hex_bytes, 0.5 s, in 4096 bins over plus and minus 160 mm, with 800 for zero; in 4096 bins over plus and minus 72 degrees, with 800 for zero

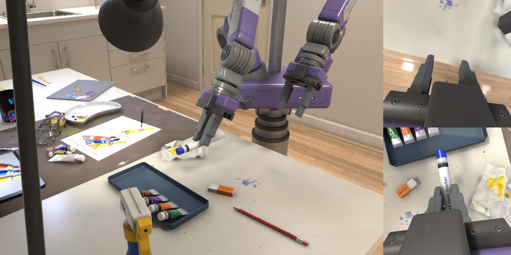R 19 401 808, -42 84 -34, -62 0 78, 16. L 261 355 890, -41 82 -39, -73 -5 68, 45. Camera 489, -1 41 91, 100 2 0

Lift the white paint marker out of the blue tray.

64A7C18FA7F87F7807E078927858887A78B28E5834
